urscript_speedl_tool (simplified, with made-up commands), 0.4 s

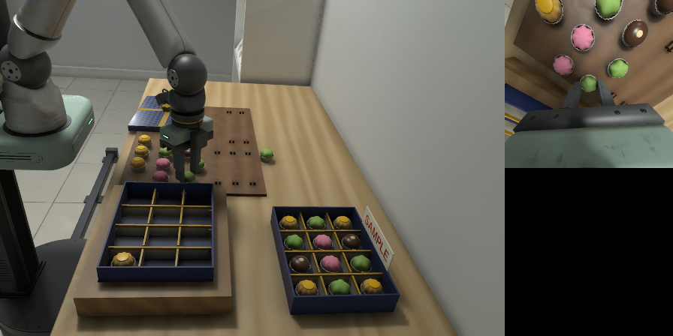R -104 485 753, 0 100 1, 64 0 77, 33. Base. Camera 528, 4 52 85, 100 -8 0

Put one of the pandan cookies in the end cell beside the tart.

speedl(in_tool([0.000, 0.000, -0.063, 0.00, 0.00, 0.00]), a=5)
rq_move(185)
set_base([0.000, 0.000, 0.000])
